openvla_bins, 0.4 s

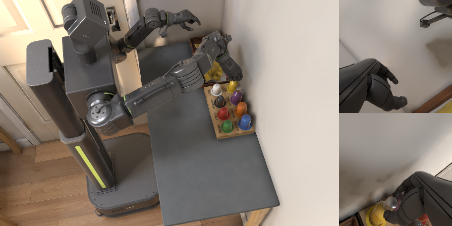R 285 -159 1473, 23 41 88, 63 63 -45, 19, tips 13 17 104, 13 61 105, 6 37 62, -9 34 55, -18 33 50. L 115 -392 1541, 65 30 70, -74 47 49, 17, tips 12 -19 105, 13 -61 106, 5 -36 62, -8 -34 55, -18 -33 50. Base. Camera 1311, -6 -52 -85

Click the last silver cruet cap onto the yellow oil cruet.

123 120 114 128 126 125 61 128 128 128 128 128 128 128 128 128 128 128 128 128 128 128 128 128 128 128 128 128 55 128 128 128 128 128 128 128 128 128 128 128 128 128 128 128 128 128 128
